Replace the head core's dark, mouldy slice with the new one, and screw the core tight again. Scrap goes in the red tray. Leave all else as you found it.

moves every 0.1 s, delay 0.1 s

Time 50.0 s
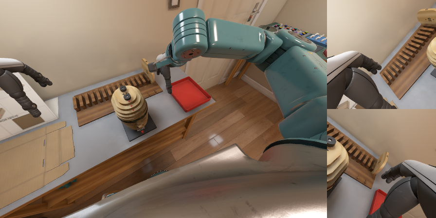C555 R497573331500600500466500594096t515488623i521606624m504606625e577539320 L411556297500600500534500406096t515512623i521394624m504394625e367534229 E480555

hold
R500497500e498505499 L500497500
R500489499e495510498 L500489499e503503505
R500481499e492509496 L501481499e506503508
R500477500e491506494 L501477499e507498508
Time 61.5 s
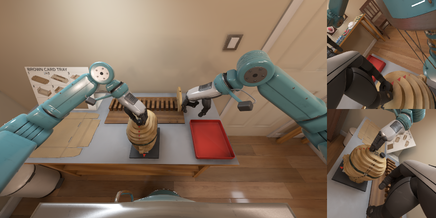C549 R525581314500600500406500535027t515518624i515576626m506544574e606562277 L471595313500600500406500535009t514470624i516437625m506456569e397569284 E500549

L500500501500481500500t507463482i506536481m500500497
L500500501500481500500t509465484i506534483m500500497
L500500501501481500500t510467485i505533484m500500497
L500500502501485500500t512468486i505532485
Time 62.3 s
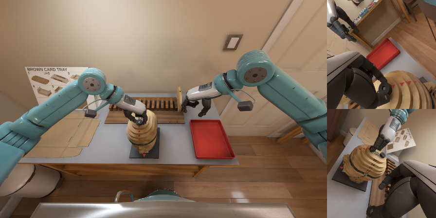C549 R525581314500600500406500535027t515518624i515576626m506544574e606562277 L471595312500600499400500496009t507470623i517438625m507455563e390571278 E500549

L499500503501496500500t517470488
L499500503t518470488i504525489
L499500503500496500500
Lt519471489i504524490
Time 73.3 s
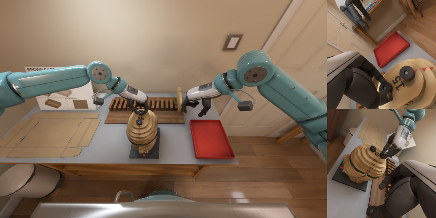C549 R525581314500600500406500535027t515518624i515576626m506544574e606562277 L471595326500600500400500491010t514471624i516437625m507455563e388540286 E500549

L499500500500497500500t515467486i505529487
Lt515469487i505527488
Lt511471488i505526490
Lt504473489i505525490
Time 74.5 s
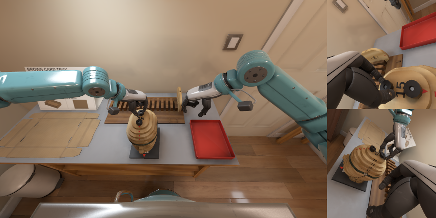C549 R525581314500600500406500535027t515518624i515576626m506544574e607562277 L470595326499600499433499426010t521470624i515435626m507455563e386536284 E500549

L501500499501452500500t501486496
L500500499501452500500
L501500500501452500500
L501500500500452500500t502486496
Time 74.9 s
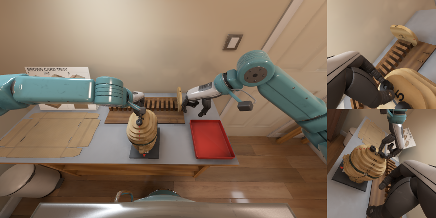C549 R525581314500600500406500535027t515518624i515576626m506544574e606562277 L471595326500600500495500400010t519471624i515436625m507455563e396539292 E500549

L500499500500452500500e542503521
L501500500500453501500e543491519
L501499500500466501500t502485496i502515496e532487513
L500499500501484501500
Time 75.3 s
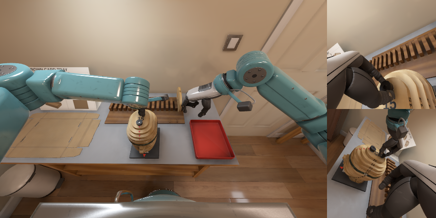C549 R525582314500600500406500535027t515518624i515576626m506544574e606563277 L471595326501600500554499416011t518471624i515436625m507455563e412538299 E500549

hold
hold
Lt501486496i502513496
Lt501494498i501506498
Lt500501500i500499500
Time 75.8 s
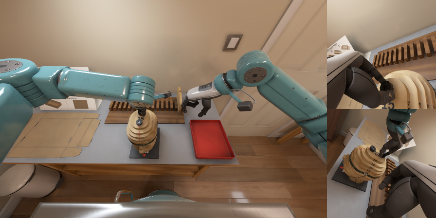C549 R525582314500600500406500535027t515518624i515576626m506544574e606562277 L471595326500600501557500418012t518472624i515436626m507455563e413537299 E500549

Lt500501500
Lt500501500i500498500
Lt500502500i500498500
Lt500504500i500496500
Lt499505500i500494500m500501505
Lt498503500i500496500m500501506
Lm500500506
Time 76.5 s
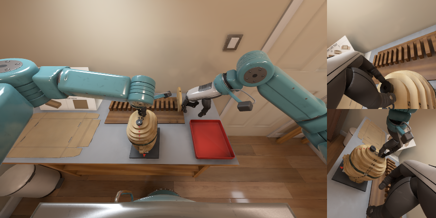C549 R525582314500600500406500535027t515518624i515576626m506544574e606562277 L471595326500600501557500418019t518477625i515430626m507455564e413537299 E500549

Lt498500500m500500506
L500500500499515500500m500500505e490490496
L500501500499535500500m500500502
L499500500500547500500m499500502e459489482
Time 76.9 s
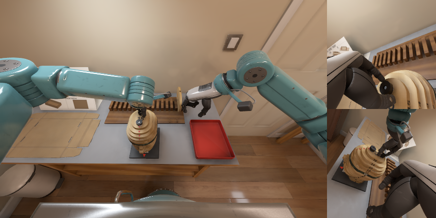C549 R525582314500600500406500535027t515518624i515576626m506544574e606562277 L471595326500600500550500414021t516478625i515428626m507456572e411536299 E500549

L499500500500550500500
L500499500500551500500
L500500500500551499500m500500501e463497475
L500500500500549499500
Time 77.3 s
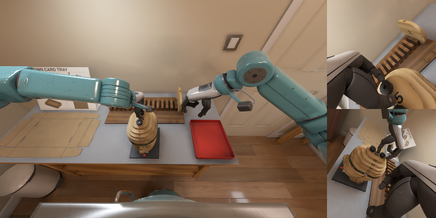C549 R525582314500600500406500535027t515518624i515576626m506544574e606563277 L471595326499600500473499404021t515478625i515428626m506456574e391533288 E500549

L500500500500545499500
L500499500499542499500
L500499501500540500500
L500499502501539499500
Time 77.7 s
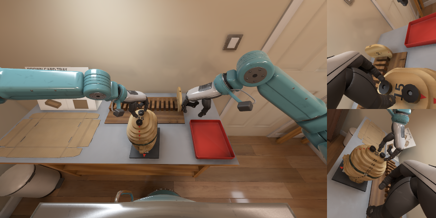C549 R525582314500600500406500535027t515518624i515576626m506544574e606562277 L471595326500600499425499434021t515478625i515428626m506456574e386531284 E500549

L500500501500540500500e504517505
L500500500500542500500e509527509
L500500499500537499500
L501500499500522499500
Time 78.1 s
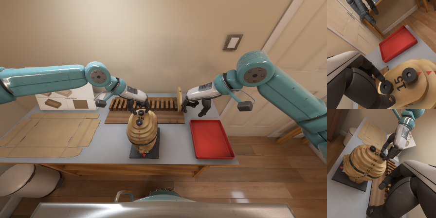C549 R525581314500600500406500535027t515518624i515576626m506544574e606562277 L471595326499600500401499486021t515478625i515428626m506456574e388537286 E500549

hold
hold
hold
L499500489t500498500i500503500
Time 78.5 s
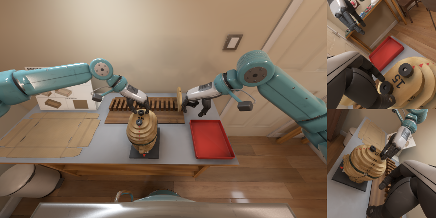C549 R525581314500600500406500535027t515518624i515576626m506544574e606562277 L471595326500600500400500505021t515478625i515428626m506456574e390540288 E500549

L498500479t500492498i501508498m500500499
L491500483t500498500i500503500m500500501
L485500497t500495499i500506499m500500499
L489500523t499502501i499498501m500500501
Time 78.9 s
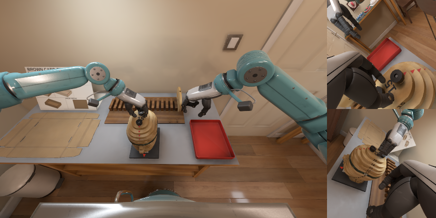C549 R525581314500600500406500535027t515518624i515576626m506544574e606562277 L468595320500600500400500505014t515474624i516433625m506457574e385540284 E500549

L500500541e521501517
L517500538e527498521
L529503518t500501500i497496500
L521503485
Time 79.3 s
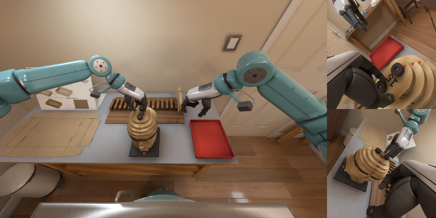C548 R525582314500600501406500535027t515518624i515576626m506544574e606562277 L471594331501600500400501506017t515475625i516431626m506457575e394540291 E500549

L504499459
L483498464i500501500
L473499484t513493500
L479500521e498500498
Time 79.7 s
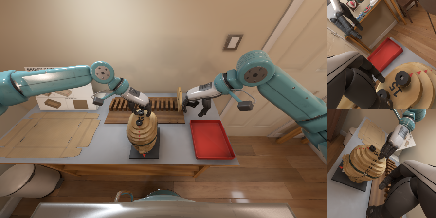C548 R525581314500600501406500535027t515518624i515576626m506544574e607562277 L470594321500600501400500505019t513477625i515431625m506457575e386540285 E500549

L495501542t501499500e518500515
L516500536
L526501513t499500500i499509498
L521499479i500503499
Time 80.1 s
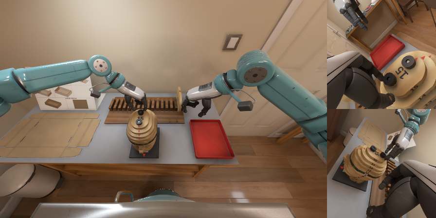C549 R525581314500600500407500535027t515518624i515576626m506544574e606562277 L471594331500600500400500505017t516476624i515430626m506457575e394540290 E500549

L505499458i500501500
L484500465e474495480
L473500487t510491500
L479500522t503496500
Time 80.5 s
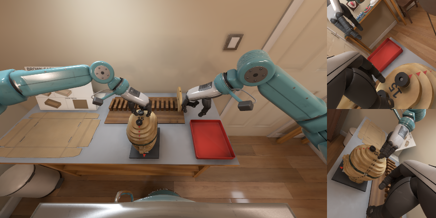C549 R525581314500600500406500535027t515518624i515576626m506544574e607562277 L472594321500600500400500505020t513479624i515431625m506457575e389539286 E500549

L496501542
L516500536t499500500
L526501513i499509499
L521500478e504493503
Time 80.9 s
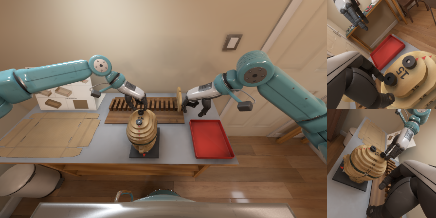C549 R525582314500600500406500535027t515518624i515576626m506544574e606562277 L469594332501600500400501505017t516475624i515429626m506457575e392540289 E500549

L505499458i500501500
L484500465
L473500486t512491500i500499500
L479499521t505495500
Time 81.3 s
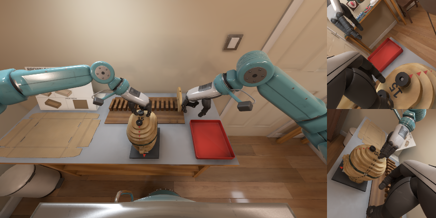C549 R525582314500600500406500535027t515518624i515576626m506544574e607562277 L472595321500600500400500505020t512479625i515432626m506457575e389539286 E500549

L495500542t501499500e518502515
L516500536t499500500e527499521
L526501513i499509499
L521500478
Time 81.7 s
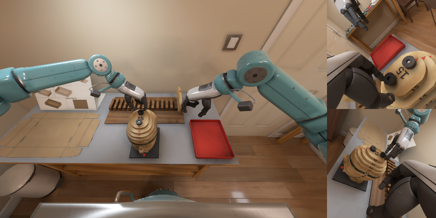C549 R525581314500600500406500535027t515518624i515576626m506544574e606562277 L469594331500600500400500505017t516475624i515429626m506457575e392539289 E500549

L505499458i500501500
L484500466
L473500486t511491500e479498483
L479500521e496499497
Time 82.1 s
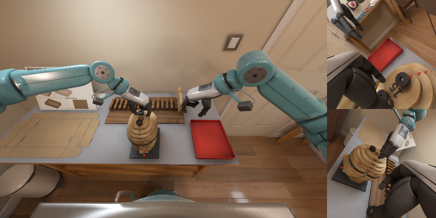C549 R525581314500600500406500535027t515518624i515576626m506544574e607562277 L470594320500600501400500505018t514477625i515431626m506457575e386538285 E500549

L495500542t501499500
L516500536t499500500
L526501513i499509499
L521500478
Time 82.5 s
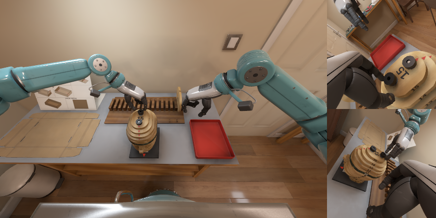C549 R525581314500600500406500535027t515518624i515576626m506544574e606562277 L471594331500600500400500505017t516475624i515430626m506457575e394539290 E500549

L505499458i500501500e485492489
L484500466
L473499487t511491500
L479500520
